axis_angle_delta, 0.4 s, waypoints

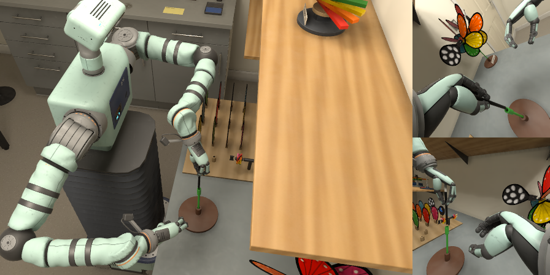R 334 -342 1025, 5 69 -72, 96 18 23, 26, tips 13 20 104, 20 59 106, 5 58 105. L 384 -162 1057, 0 0 -100, -79 61 0, 0, tips 12 -33 104, 21 -45 106, 5 -46 105. Base. Camera 468 -821 1994, -7 65 -75, 99 14 3

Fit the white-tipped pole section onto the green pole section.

right position: 0.0 0.0 0.0; rotation: -0.14 0.82 -0.56 0.6; gripper: 2.6; thumb: 0.0 0.0 0.0; index: 0.0 0.0 0.0; middle: 0.0 0.0 0.0
left position: 0.0 -0.1 -0.2; rotation: 0.51 -0.15 0.85 0.3; thumb: 0.2 -0.4 -0.1; index: -0.1 0.3 -0.1; middle: 0.0 0.0 0.0
base: 0.0 -0.1 -0.1
